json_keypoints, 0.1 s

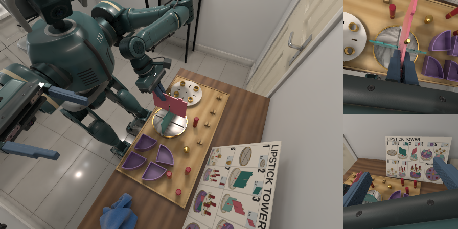R 358 -266 430, 91 29 -29, 33 -94 10, 110. L 405 15 208, 47 0 -88, 0 -100 0, 4. Base. Camera 598 -297 701, -23 45 -86, 89 45 0
{"right": {"points": [249.1, -300.7, 465.0, 336.8, -204.7, 423.8, 380.1, -326.6, 436.5]}, "left": {"points": [349.2, 15.2, 314.0, 405.3, 3.0, 207.9, 405.3, 26.8, 207.9]}, "base": [0.0, 0.0, 0.000]}

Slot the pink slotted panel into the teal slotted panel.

{"right": {"points": [249.1, -300.7, 465.3, 336.8, -204.7, 424.0, 380.0, -326.6, 436.8]}, "left": {"points": [349.2, 15.2, 308.0, 405.3, 4.9, 201.9, 405.3, 24.9, 201.9]}, "base": [-0.2, 0.1, 0.000]}
